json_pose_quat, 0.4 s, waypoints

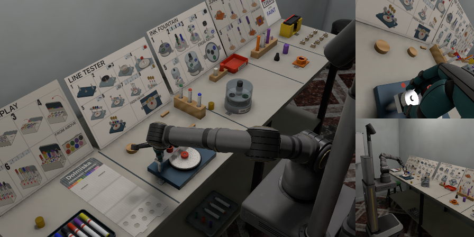R 490 219 932, 1 0 -100, 58 -81 0, 18, tips 7 24 103, 21 53 105, 6 56 106. Base. Camera -228 975 1920, 50 -60 -62, -77 -64 -1
{"arm": {"position": [0.490, 0.219, 0.932], "rotation": [0.001, 0.952, 0.307, 0.003], "gripper": 0.018, "thumb": [0.007, 0.024, 0.103], "index": [0.021, 0.053, 0.105], "middle": [0.006, 0.056, 0.106]}, "base": [0.000, 0.000, 0.000]}

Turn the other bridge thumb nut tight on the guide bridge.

{"arm": {"position": [0.489, 0.218, 0.933], "rotation": [0.000, 0.952, 0.307, 0.001], "gripper": 0.025, "thumb": [0.006, 0.020, 0.104], "index": [0.021, 0.057, 0.106], "middle": [0.005, 0.060, 0.106]}}
